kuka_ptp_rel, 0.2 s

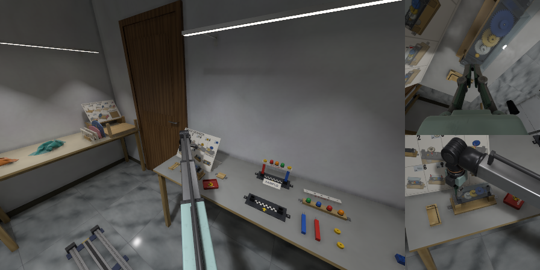R joints 48 96 229 229 0 -96 -82, 664 -676 108, 0 0 -100, -56 83 0, 5. Torso joints 506. Camera 5 92 771, 49 -77 -40, -84 -54 0

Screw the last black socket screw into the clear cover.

PTP_REL {A1 0.08, A2 0.00, A3 -0.3, A4 -0.3, A5 0.28, A6 0.19, A7 23.42}
GRIP(0.0)
